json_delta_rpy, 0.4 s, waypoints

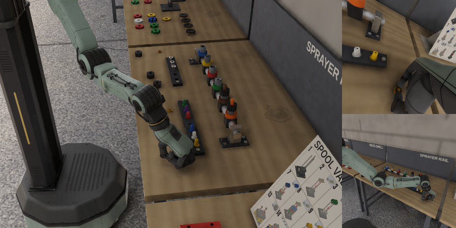R 534 -557 810, -16 7 -99, 89 -42 -17, 5, tips 22 38 129, 24 71 130, 8 52 81, -13 49 73. Base. Camera 502 -1509 1685, 2 82 -58, 100 -3 -1

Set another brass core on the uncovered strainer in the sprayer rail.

{"arm": {"position": {"x": 22.6, "y": 44.6, "z": 74.1}, "rotation": {"roll": 0.2, "pitch": 0.1, "yaw": 0.1}, "grip": 0.00, "thumb": {"thumb_x": 0.2, "thumb_y": 5.7, "thumb_z": -2.2}, "index": {"index_x": 1.0, "index_y": -5.0, "index_z": -2.3}, "middle": {"middle_x": 0.0, "middle_y": 1.1, "middle_z": -4.4}, "ring": {"ring_x": 0.0, "ring_y": 1.6, "ring_z": -4.0}}, "base": {"forward": 0.7, "left": 0.0, "turn_left": 0.0}}
